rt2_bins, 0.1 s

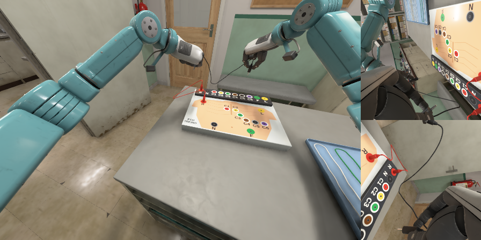R 736 -302 207, 42 -33 -84, 62 78 1, 0, tips 17 36 124, 17 58 125, 7 45 63. L 700 -57 225, 78 -27 -56, 33 94 0, 1, tips 15 -35 124, 16 -57 126, 7 -45 62. Base. Head 0 43. Camera 203 0 388, 73 0 -68, 0 -100 0

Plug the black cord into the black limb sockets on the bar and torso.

0 128 128 128 128 128 128 254 128 128 128 128 128 128 128 128 128 128 128 128 128 128 128 255 128 128 128 128 128 128 128 128 128 133 143 129 128 128
